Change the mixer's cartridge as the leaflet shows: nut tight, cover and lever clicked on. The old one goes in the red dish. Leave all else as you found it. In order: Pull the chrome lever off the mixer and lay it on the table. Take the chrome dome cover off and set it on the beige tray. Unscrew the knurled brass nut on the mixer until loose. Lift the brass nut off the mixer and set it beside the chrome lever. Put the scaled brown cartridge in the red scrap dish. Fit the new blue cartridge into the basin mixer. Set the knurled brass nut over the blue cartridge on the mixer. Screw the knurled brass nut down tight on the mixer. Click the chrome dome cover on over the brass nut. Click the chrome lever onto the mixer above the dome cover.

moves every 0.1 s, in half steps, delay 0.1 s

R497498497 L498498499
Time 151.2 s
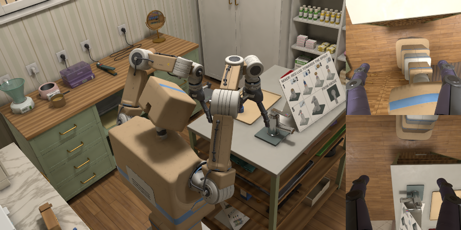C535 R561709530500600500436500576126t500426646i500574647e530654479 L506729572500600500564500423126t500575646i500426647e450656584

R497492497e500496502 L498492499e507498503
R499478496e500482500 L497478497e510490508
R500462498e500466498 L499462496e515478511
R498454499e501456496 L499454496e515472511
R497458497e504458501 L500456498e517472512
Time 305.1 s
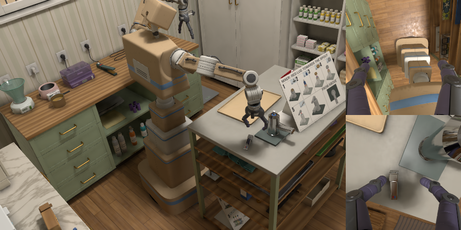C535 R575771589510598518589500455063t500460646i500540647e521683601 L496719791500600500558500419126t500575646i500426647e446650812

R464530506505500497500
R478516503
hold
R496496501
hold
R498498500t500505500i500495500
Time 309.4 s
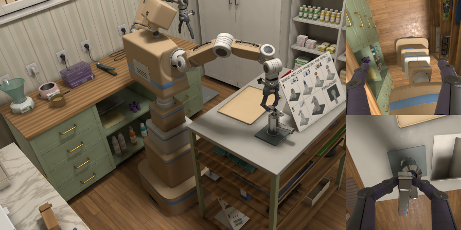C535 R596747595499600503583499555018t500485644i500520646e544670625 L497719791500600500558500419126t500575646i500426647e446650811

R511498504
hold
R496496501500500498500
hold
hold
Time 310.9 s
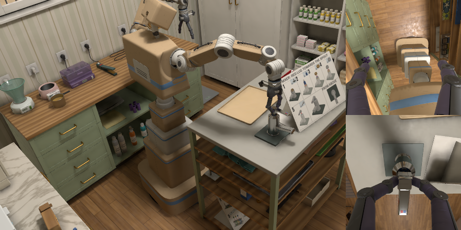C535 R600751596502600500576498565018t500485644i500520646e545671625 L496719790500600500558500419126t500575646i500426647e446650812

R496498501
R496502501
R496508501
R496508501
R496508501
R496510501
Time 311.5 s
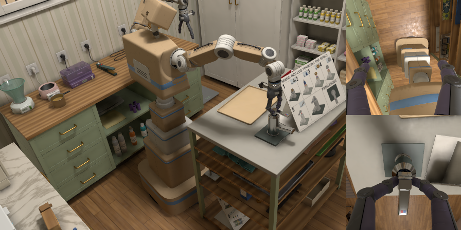C535 R600753596502600500576498565018t500485644i500520646e545672624 L497719790500600500558500419126t500575646i500426647e446650811

R496512501
R496516501
R498522500500500500500
R498524500t500539473i500445455
R498524500
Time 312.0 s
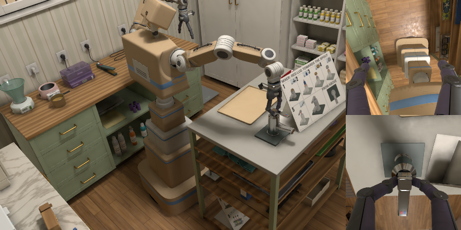C535 R600754596504600500576497565018t500484644i500519645e545673624 L496719791500600500558500419126t500575646i500426647e446650811

R498524500
R498522500
R498514500
R498504500
R498498500
R498492500
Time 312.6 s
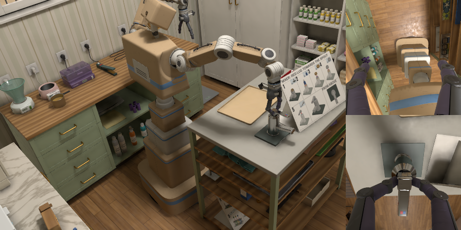C535 R600754596503600500576498565018t500484644i500519645e545673624 L496719791500600500558500419126t500575646i500426647e446650811

R498490500
hold
R496490501
hold
hold
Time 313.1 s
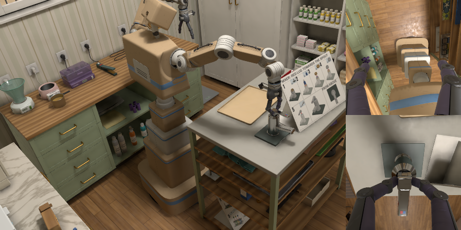C535 R600754596503600500576498565018t500484644i500519645e545672624 L497719790500600500558500419126t500575646i500426647e446650811

Rt500523489i500466483
Rt500501500i500499500
Rt500498500i500502500
R498488500t500496500i500503500
R496478501t500489500i500509500
R495466503t500479500i500519500
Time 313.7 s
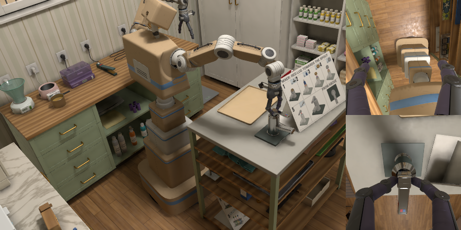C535 R600753596503600500576498565024t500481645i500522646e545672624 L496718791500600500558500419126t500575646i500426647e445650812

R487450507t500483500i500515500
R479438515500500502500t500491500i500509500
R462442531e470450519
R448452543500500502500t500500501
R444462542499502502500
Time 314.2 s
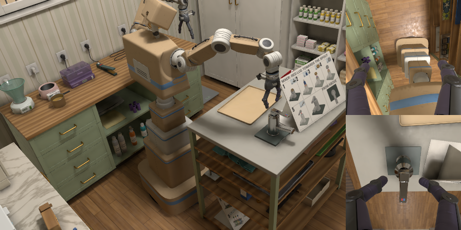C535 R596740599502600500576498566059t500462645i500538646e540663628 L497719791500600500558500419126t500575646i500426647e445650811

R451472536499500504500
R462478529501500504500
R472482523e482490494
R483488514
hold
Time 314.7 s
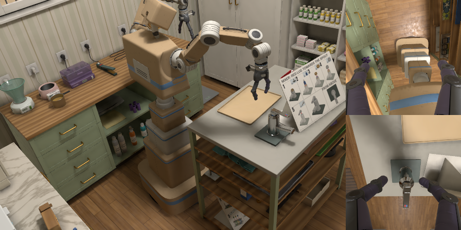C535 R586734607501600499576500565059t500462646i500538646e529654627 L496719791500600500558500419126t500575646i500426647e446650811

hold
hold
hold
hold
hold
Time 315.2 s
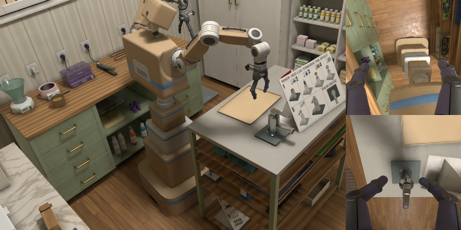C535 R585733609500600500576500565059t500462646i500538646e528654627 L497719791500600500558500419126t500575646i500426647e446650811

hold
hold
hold
hold
hold
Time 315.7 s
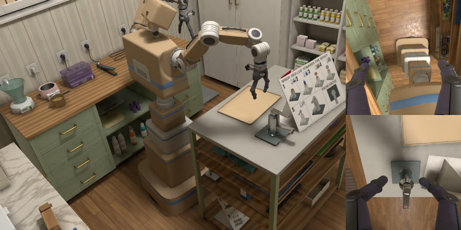C535 R585733609500600500576500565059t500462646i500538646e528654627 L496719791500600500558500419126t500575646i500426647e446650811

done
